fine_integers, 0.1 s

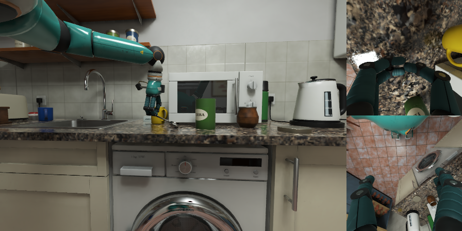R 304 16 390, 0 0 -100, 0 100 0, 126, tips 0 -75 146, 12 74 147, -12 74 147. L 456 544 56, 11 23 -97, 83 51 22, 0, tips 0 8 128, 12 -6 131, -12 -5 130. Camera 157 69 81, 65 76 -5, 76 -65 0
30404,1613,39020,-1,-31406,-8,12610,0,-7488,14559,1151,7362,14675,-1151,7362,14675,45600,54369,5633,-14912,-27229,-3980,0,0,824,12815,1151,-640,13099,-1152,-533,12969

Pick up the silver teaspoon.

30383,1615,39028,0,-31413,1,12610,0,-7487,14559,1152,7361,14675,-1151,7361,14675,44889,54568,4071,-14940,-28964,-3486,59,0,624,12697,1151,-448,12973,-1152,-308,12826
